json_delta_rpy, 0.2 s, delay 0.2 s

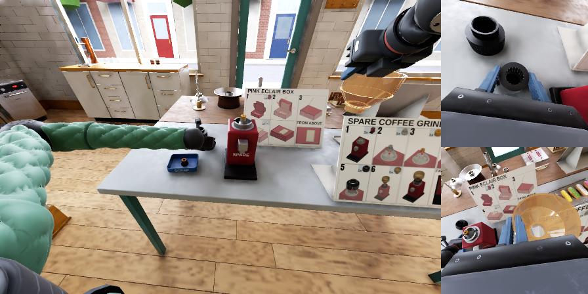R 627 -215 400, 80 3 -60, 3 -100 0, 7. L 749 224 36, 79 -2 -61, -2 -100 0, 58. Camera 146 20 478, 78 18 -60, 22 -98 0

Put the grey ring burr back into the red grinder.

{"right": {"position": {"x": 0.3, "y": 0.1, "z": -0.1}, "grip": 0.00}, "left": {"position": {"x": 0.2, "y": 0.1, "z": 20.9}, "grip": 0.44}}
